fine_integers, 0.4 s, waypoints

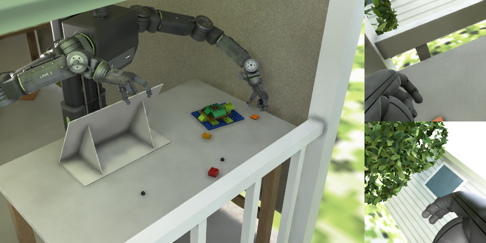R 469 -341 414, 48 13 -87, 84 22 50, 69, tips 13 -1 104, 20 80 105, 5 80 105, -8 34 55, -18 33 50. L 600 358 42, -7 -37 -93, -98 20 0, 32, tips 13 -7 95, 13 -66 91, 5 -36 62, -8 -34 55, -18 -33 50. Base. Camera 1177 -1262 1077, -43 72 -55, 86 51 0
46878,-34109,41444,16857,21891,5826,6851,1266,-105,10444,2006,7967,10517,528,8044,10548,-796,3360,5527,-1788,3285,4991,59983,35776,4193,17896,-21810,3489,3178,1282,-684,9472,1315,-6603,9134,520,-3642,6232,-821,-3377,5519,-1817,-3293,4957,0,0,0

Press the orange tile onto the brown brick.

46796,-34144,41465,16854,21890,5843,6884,1260,-105,10442,2010,7969,10515,531,8067,10563,-799,3352,5526,-1772,3286,4998,59870,35829,3393,18044,-21740,3558,2531,1305,-1374,9093,1350,-6300,9058,521,-3642,6177,-826,-3333,5431,-1803,-3293,4967,-10,4,-4
